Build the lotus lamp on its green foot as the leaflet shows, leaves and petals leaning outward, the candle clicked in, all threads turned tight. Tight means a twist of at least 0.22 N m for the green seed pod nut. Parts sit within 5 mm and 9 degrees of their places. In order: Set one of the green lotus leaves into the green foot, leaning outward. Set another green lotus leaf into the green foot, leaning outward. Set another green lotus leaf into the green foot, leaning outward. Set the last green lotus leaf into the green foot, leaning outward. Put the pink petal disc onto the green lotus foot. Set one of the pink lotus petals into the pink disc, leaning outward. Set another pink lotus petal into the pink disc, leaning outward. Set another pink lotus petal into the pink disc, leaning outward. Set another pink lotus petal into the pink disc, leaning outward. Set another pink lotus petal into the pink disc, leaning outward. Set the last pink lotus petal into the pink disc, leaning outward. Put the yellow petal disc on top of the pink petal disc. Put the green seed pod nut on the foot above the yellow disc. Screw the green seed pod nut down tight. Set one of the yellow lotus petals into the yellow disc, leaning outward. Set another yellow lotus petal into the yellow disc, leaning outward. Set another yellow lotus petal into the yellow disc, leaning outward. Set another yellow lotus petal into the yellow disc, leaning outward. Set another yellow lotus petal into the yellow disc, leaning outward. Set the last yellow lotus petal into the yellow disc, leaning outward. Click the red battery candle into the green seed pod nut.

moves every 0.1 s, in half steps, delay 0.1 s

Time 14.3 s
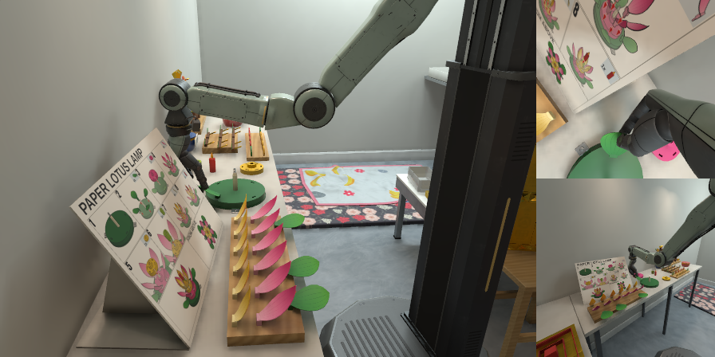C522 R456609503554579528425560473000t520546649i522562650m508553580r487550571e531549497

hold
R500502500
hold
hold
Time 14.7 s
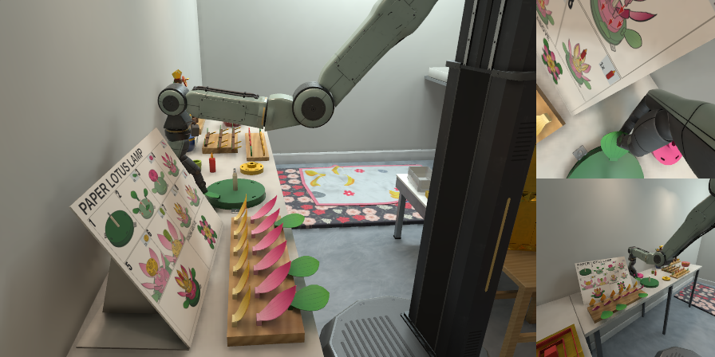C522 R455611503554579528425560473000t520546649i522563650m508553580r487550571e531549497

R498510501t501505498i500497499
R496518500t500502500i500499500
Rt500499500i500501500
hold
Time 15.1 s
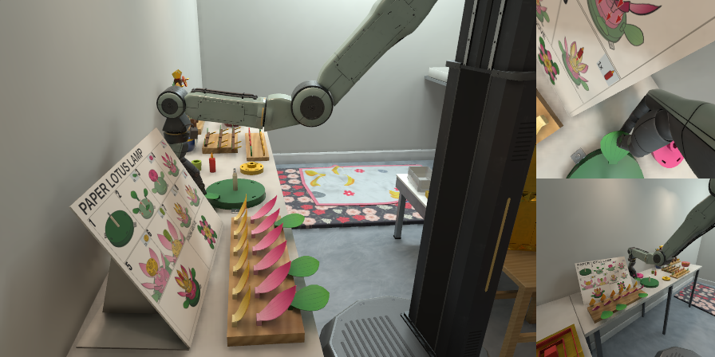C522 R454613503554579528425561473000t519545649i522564651m508553580r487550571e530548496

Rt500499500
R501500502t500499500i500500501
R500498500t501497500i500502500
R497496499t501493499i499509500m500500503r500499503
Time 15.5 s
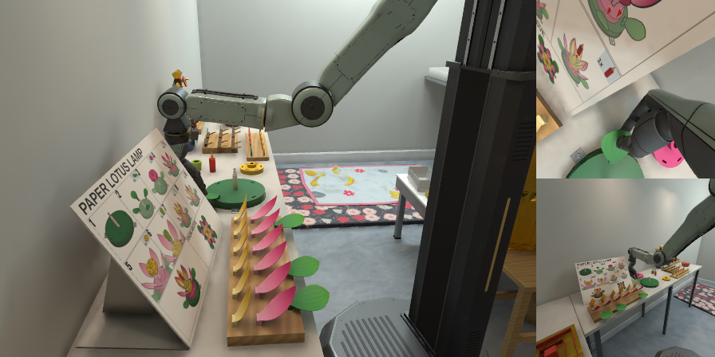C522 R454613503554579528425560473000t519544649i522566651m508553580r487550571e530548497

R494492497t500490499i498513498m500500506r500499505
R487486493i498515499m500500507r500499506
R479474491t499497500i499505499m500500506r500499505
R476462490503498501500t500502500i500499500m500500503
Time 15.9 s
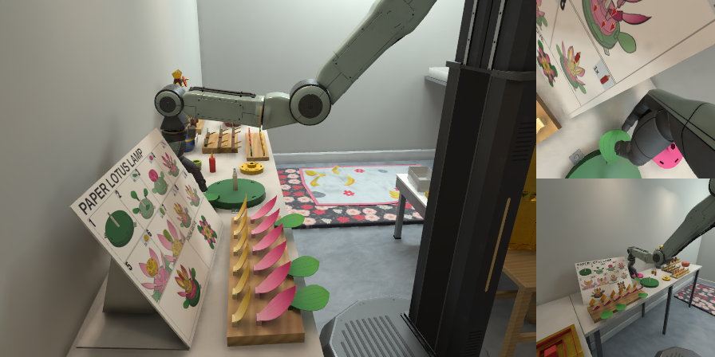C522 R453611502554579528425560473012t519534648i520578650m508553586r487549577e529547496

R489458506510494502500t500504500m500500502r500500502
R512462523521486500500
R544470536525474496500i500499500r500500501
R573478538525464491500
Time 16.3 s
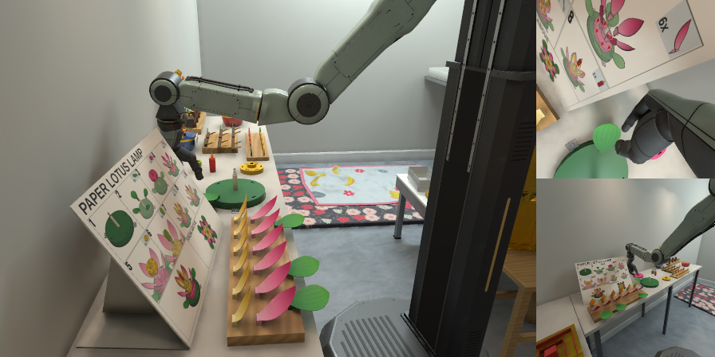C522 R452602505550576540427563473008t519537648i521576650m508552589r487549579e528546495

R595482529522458486500
R605482514518454483500
R602488500514452488500
R596494492511452492500
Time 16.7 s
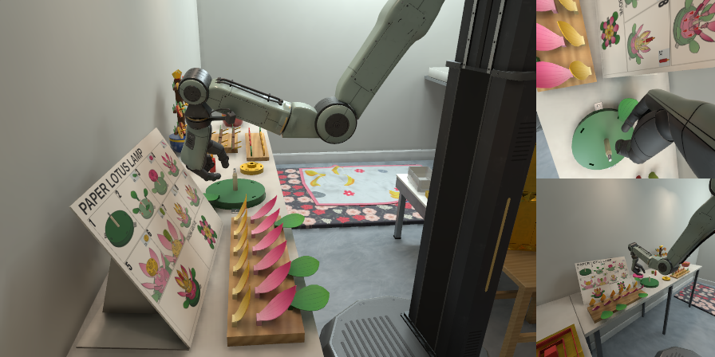C522 R472597511538565565443572461007t519538648i521575650m508552589r487548580e544558493

R597500482511448492500
R603506472510440490500
R605506460510432490500
R606500448510424488500
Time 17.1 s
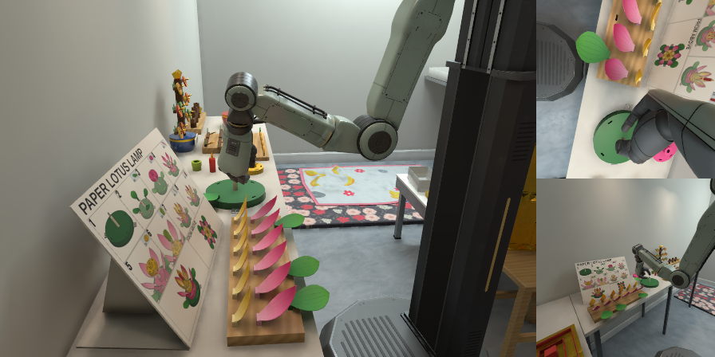C522 R492597507509559581466578447007t519538648i521575650m508552589r487548580e568568491

R601490439510422488500
R588476435511424492500
R575472433512428496500
R561480431512440498500
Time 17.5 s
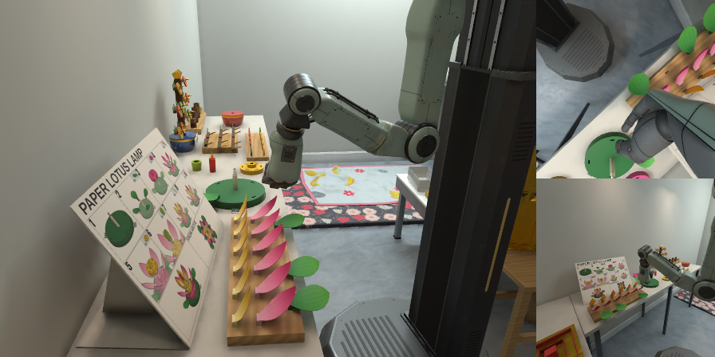C522 R511593493464552577503583445007t519538648i521575650m508552589r487548580e595571494

R552488432512450498500
R547504430512456496500
R546518428511462494500
R547534430514466492500
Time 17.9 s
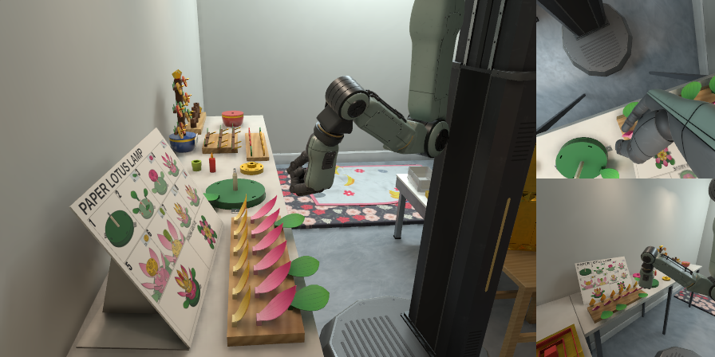C522 R521591477438546563523588458007t519538648i521575650m508552589r487548580e604571502

R547556432517468489500
R538572444519474485500
R518574466518486483500
R501562486516496483500
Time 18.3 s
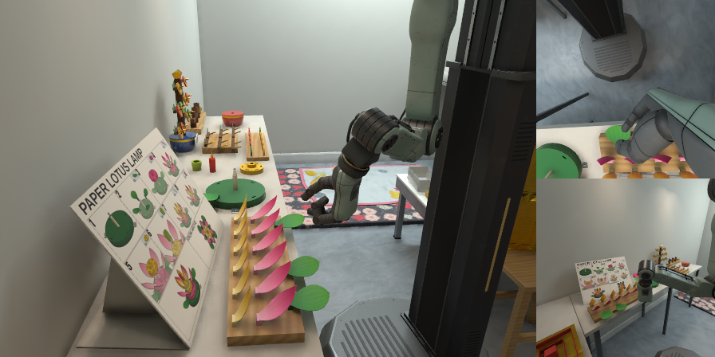C522 R529603464429543556537590477007t519538648i521575650m508552589r487548580e602571505

R493540499510500488500
R494520506
R497506504499500498500
R501502502499500498500
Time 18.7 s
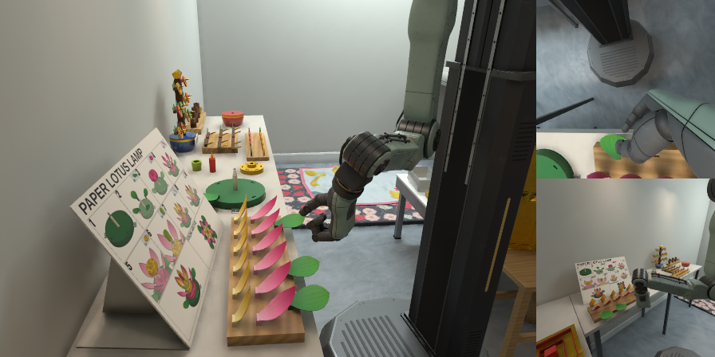C522 R528611464432544559543589483007t519538648i521575650m508552589r487548580e599571501

R500500500
hold
hold
hold
R492506506t500501500i500498500
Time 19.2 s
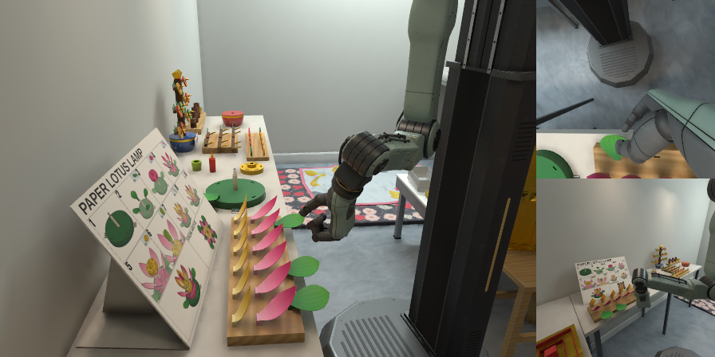C522 R528611464432545559543588482007t519538648i521575650m508552589r487548580e599571501

R482514512t500503500i500496500
R482514512
R487510509t500503500i501495500
R492506506t500503500i501495500
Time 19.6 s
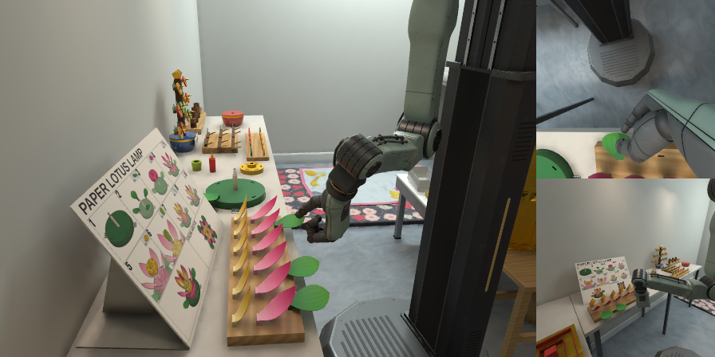C522 R525613466433545559543588482003t520540648i521572650m508552589r487548580e600571501

Rt500503500
Rt500503500i500495500
Rt500503500i500496500
Rt500503500i501495500
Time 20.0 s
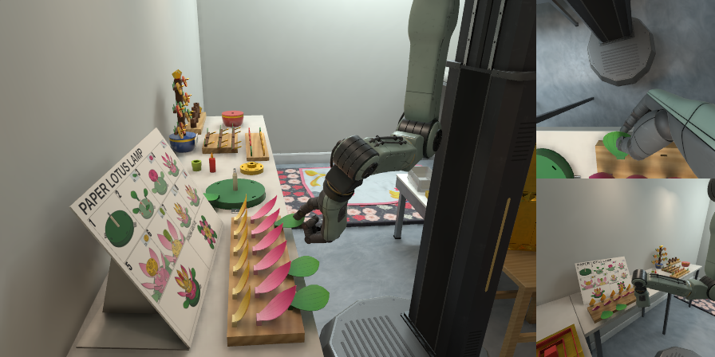C522 R524614467432545559543588482000t520543648i522567650m508552589r487548580e600571501

Rt500503500
Rt500499500i500499500
Rt500503499i500496498m500500499r500500499
R500494500t500504499i500495498m500500496r500500496
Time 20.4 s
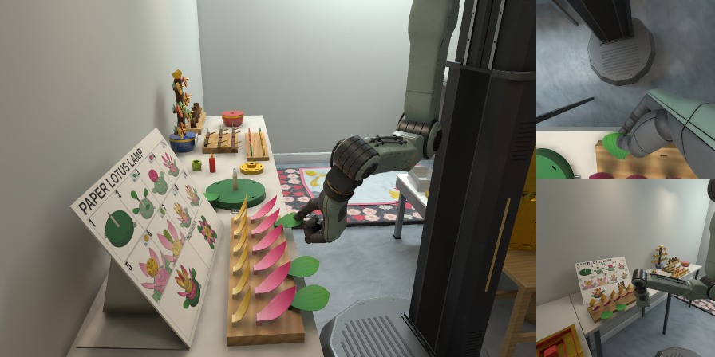C522 R524614467432545558543588482000t520545649i523564651m508552589r487548580e600571501

R500486500t501506498
R500476500m500500496r500500496
R502470499i501495499m500500496r500500497
R507468501499498503500t500504499m500500496r500501497
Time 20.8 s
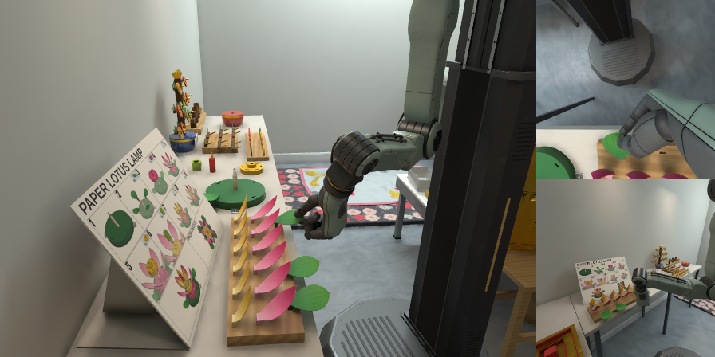C522 R524611467432545558543588482000t520546648i522563650m508553585r487548575e600571501

R511470503497498504500m500500497r500501497
R520472508492504506500
R527474513486514512500
R518478522480538518500
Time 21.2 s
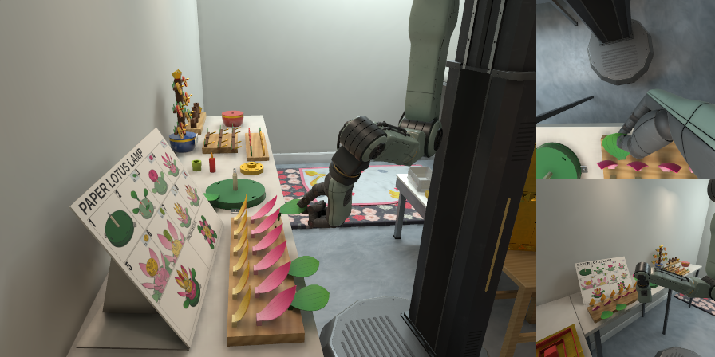C522 R527604467431545557541589479000t520545648i523563650m508553581r487549572e602571503

R503480530474562519500
R491482534469576519500
R485486535467582520500
R482488534470584520500
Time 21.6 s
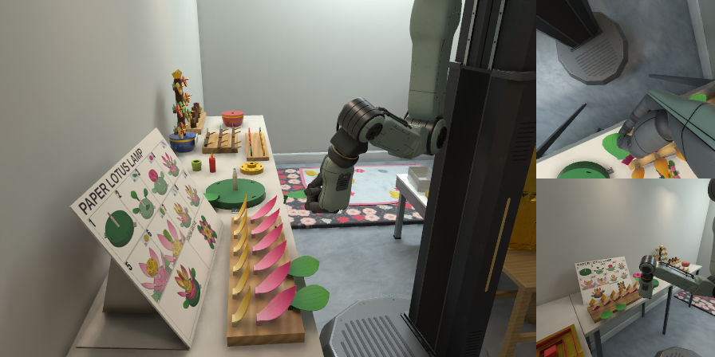C522 R530600474452550573514586450000t520545648i523563650m508553581r487549572e604570505

R482488534470586520500
R482490534472586520500
R480490535472586520500
R479492536472586520500
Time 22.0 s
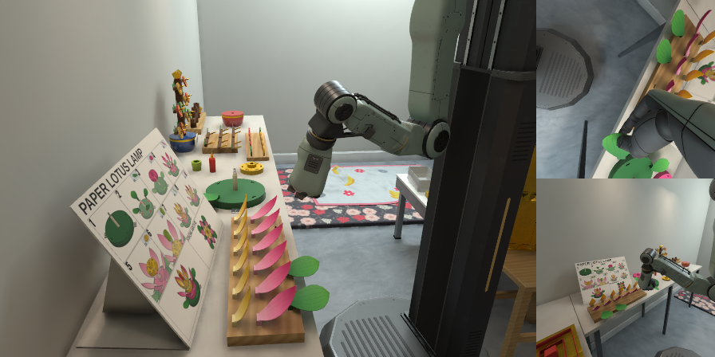C522 R527598482495564577464570439000t520545648i523563650m508553581r487549572e604571500

R479494536474586519500
R476494536475588518500
R476496536474588516500
R473496539474588516500
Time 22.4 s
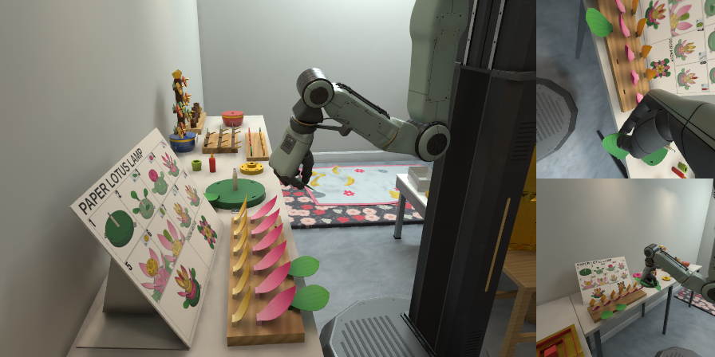C522 R524597489530580552422552466000t520545648i523563650m508553581r487549572e602571496

R473496544476588515500
R473498544476590515500
R475498543478584514500
R485498526489550508500t501504499m500500499r500501499
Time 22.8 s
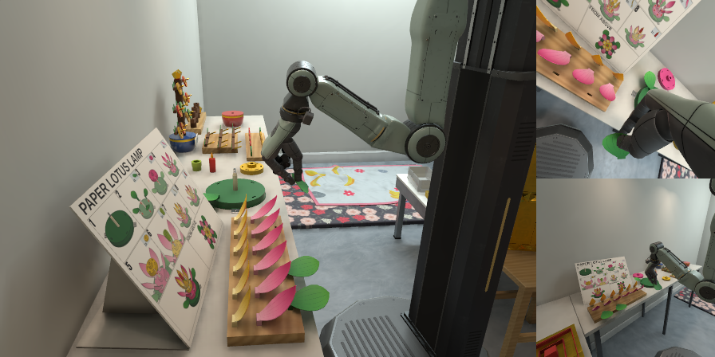C522 R519597496542590508410540517000t520545648i523563650m508553581r487549572e599571494

hold
hold
hold
hold
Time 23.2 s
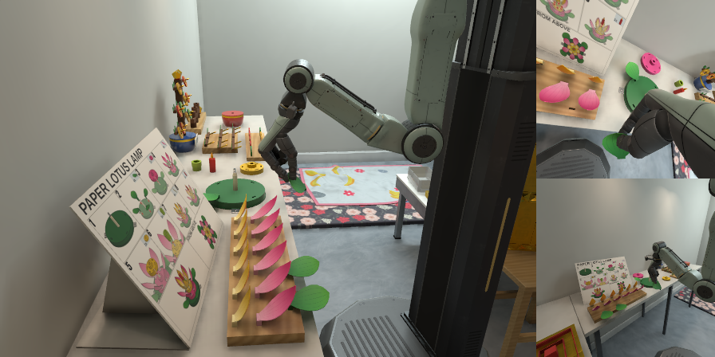C522 R517597499539592494415539535000t520545648i523562650m508553580r487550571e598571494

R500500500500500500500
R493500513495522503500
R484500534483558507500
R477500551476582510500
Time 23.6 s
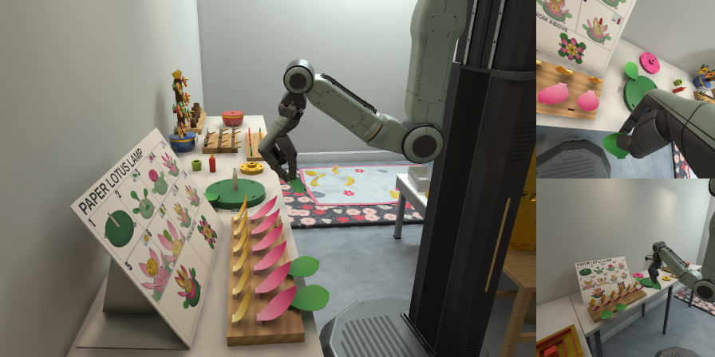C522 R516597500538592490417538540000t520545648i523562650m508553580r487550571e598571494

R475500559476590510500
R476500561475590509500
R477502560476590506500
R481504562476590506500
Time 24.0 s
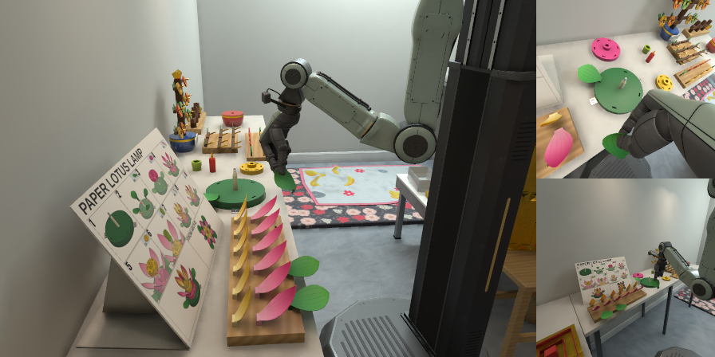C522 R510597510512588455453545576000t520545648i523562650m508553580r487550571e595571494

R481504567478590505500
R484506568477590503500
R488508567476588502500
R491512568476588502500
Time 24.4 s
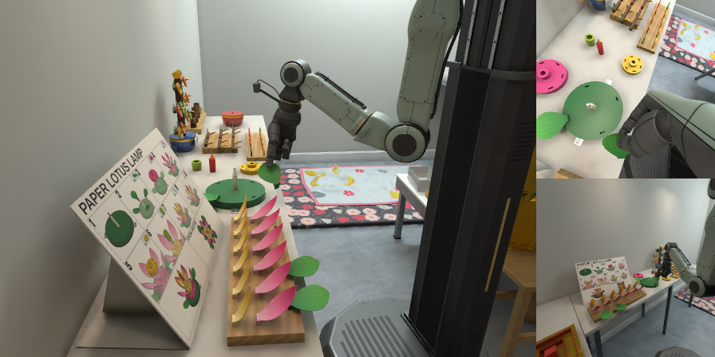C522 R504597524472578443507560579000t520545648i523562650m508553580r487550571e591571496

R494512569477588499500
R498514569476586497500
R502516567475584495500
R503520562477578494500
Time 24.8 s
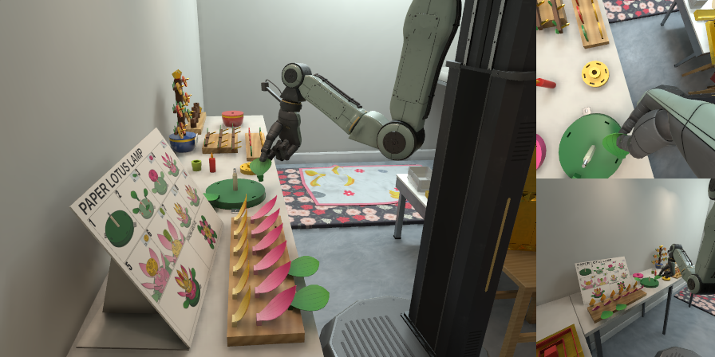C522 R501600540439568459551573546000t520545648i523562650m508553580r487550571e588571499

R505524552482564492500
R503524535487542493500t502505499
R500522518494520497500
R500514504500508500500
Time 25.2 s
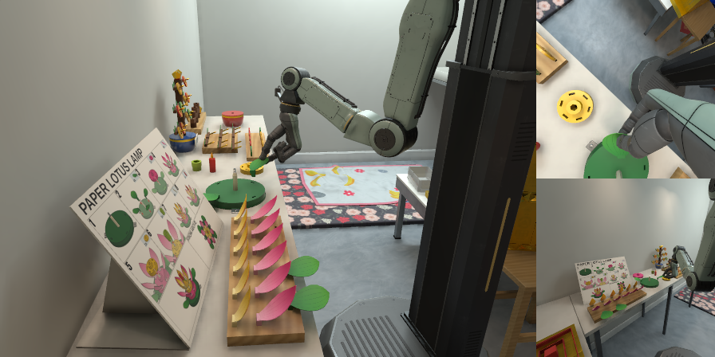C522 R501605553428567482567574506000t520545648i523562650m508553580r487550571e584571503

hold
R502500499500500500500
hold
hold
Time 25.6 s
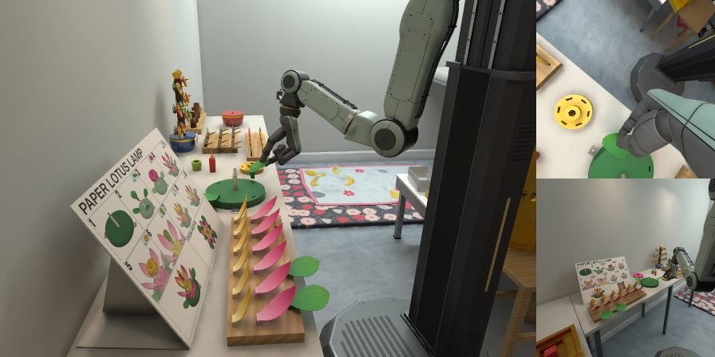C522 R501607553427566484567574503000t520546648i523562650m508553580r487550571e585571503

hold
R497498499499500489500
R496498497497502481500
R496500500497502486500
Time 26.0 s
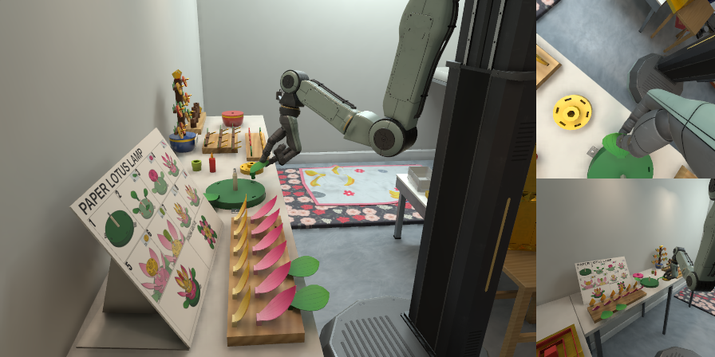C522 R502607553429569484569572503000t521546648i523563650m508553580r487550571e584570504

R498506501
R499510498
R498514492
R498514492505498504500
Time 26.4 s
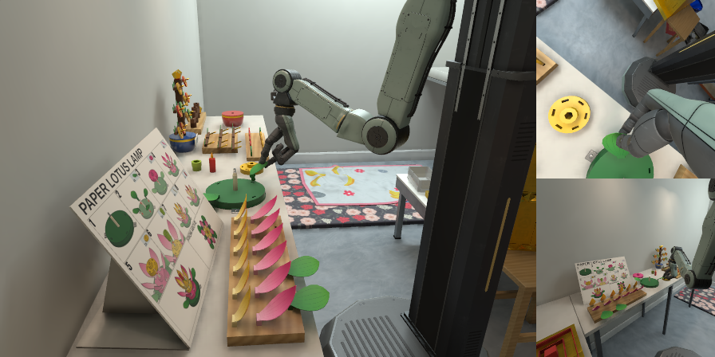C522 R501608553433573483574568501000t521546648i523562650m508553580r487550571e581570506

R502512495510498510500
R505510493515500515500
R509510491517500518500
R510514490516500521500
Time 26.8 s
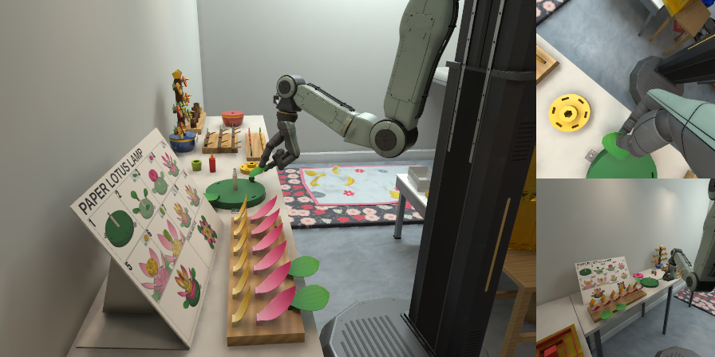C522 R501611552429569487569572506000t521546649i523563650m508553580r487550571e586571501

R509516491515500519500
R506510494
R503504496504500503500t499504499
R500502500
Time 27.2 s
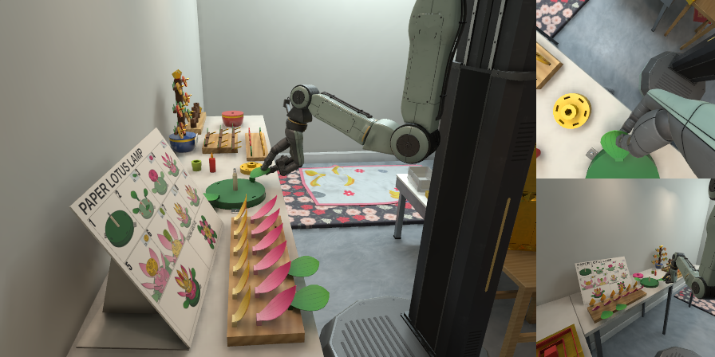C522 R503613550421561493560579514000t522546649i523563650m508553580r487550571e596571493

hold
hold
hold
R501506497t500502499i500498499
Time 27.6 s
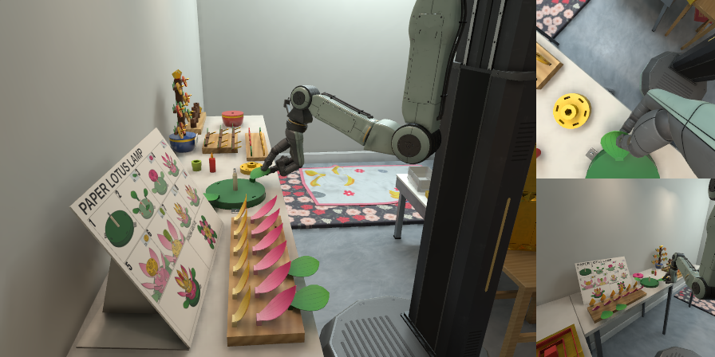C522 R503613550421561494560579514000t521546649i523563650m508553580r487550571e596571493

R501510497t501500500i500499500
R501508497t500499500i500501500
Rt500499500
Rt500499500i500501500
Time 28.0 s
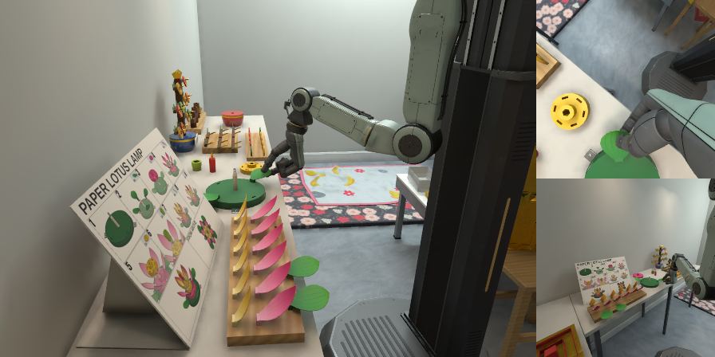C522 R503614550421561494560579514000t521544649i522564651m508553580r487550571e597571493

R500498500t500499500i500501500
Rt500495500i500505500m500500501
R502496499t499492500i499510500m500500505r500499504
R507492501m500500507r500499506
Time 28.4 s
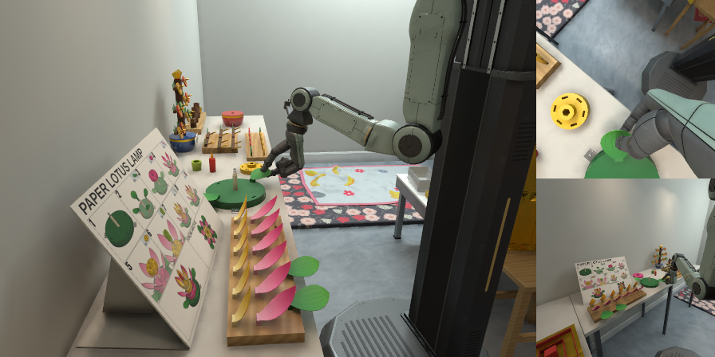C522 R503614550421561494560579514000t521541649i522567651m508553580r487550571e597571493

R516488500t499497500m500500507r500499506
R527480499t499500500m500500503r500499505
R535472497500496500500t499501500m499500503
R534470487504480500500
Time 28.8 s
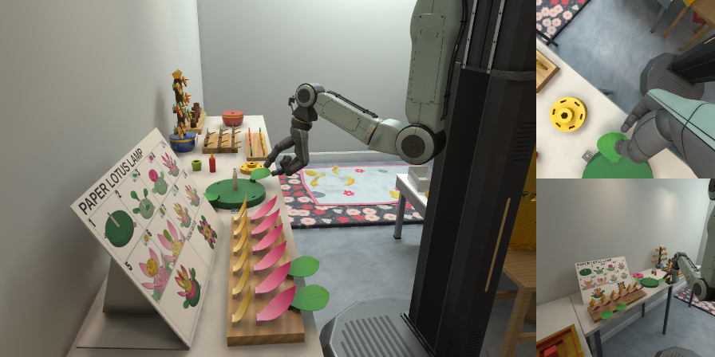C522 R507611550421561494560579514008t520537649i521575651m508552588r487549578e599571491

R528472472510462497500r500500501
R519476454514442497500
R510478442518426495500
R506480435520418494500
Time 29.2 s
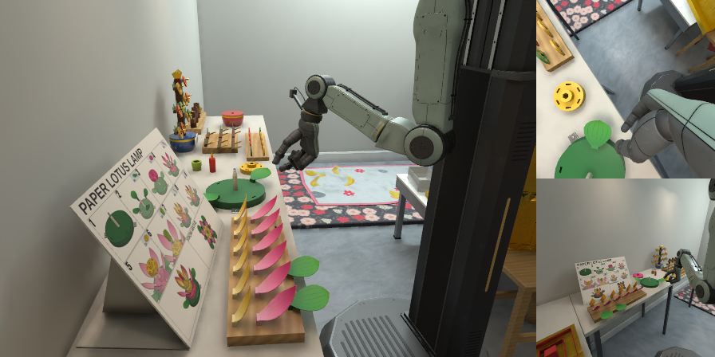C522 R513605541428564473552575541007t519537649i521575651m508552589r487549579e603571488

R505480432520414496500
R504482427520412496500
R505482425520410496500
R504484423520408499500
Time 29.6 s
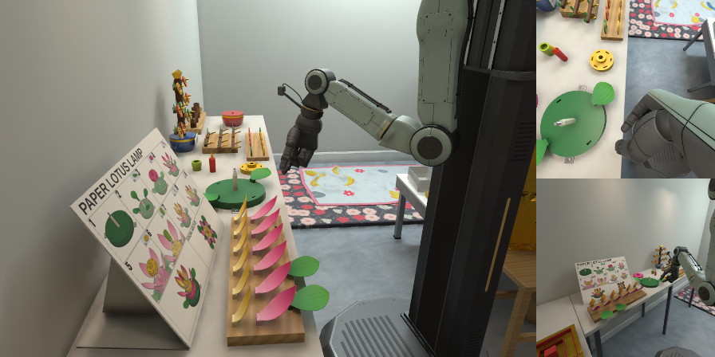C522 R516601525459574446515564575007t519537649i521575651m508552589r487549579e606571487

R505488420520408499500
R504490418520410499500
R504490418520410499500
R504490418520412499500
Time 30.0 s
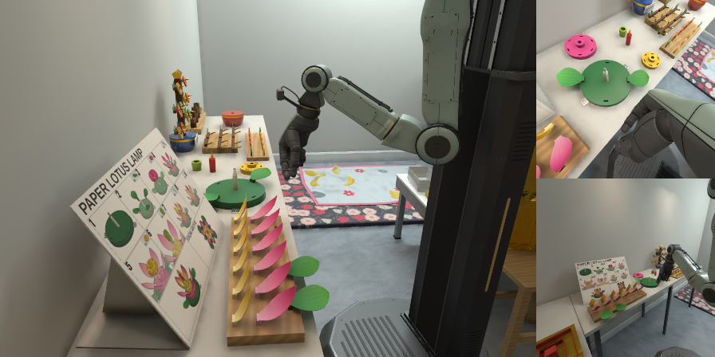C522 R519599507501583445461551577007t519537649i521575651m508552589r487549579e608570489

R504492418520414499500
R505496420517414498500
R507496419517416498500
R509498418516420500500
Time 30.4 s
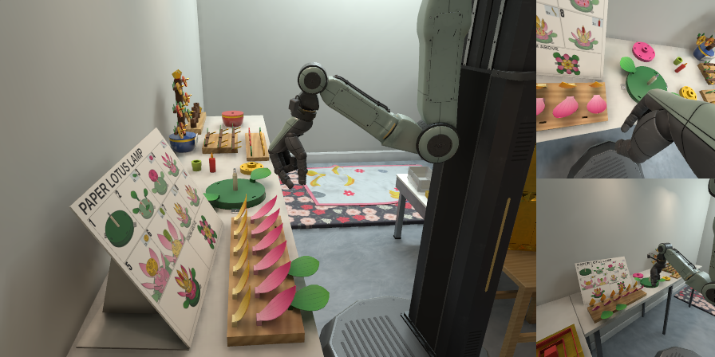C522 R521598490532590470420542543007t519537649i521575651m508552589r487549579e607571493

R510498420516422500500
R507500437513436500500
R504500469504468500500
hold
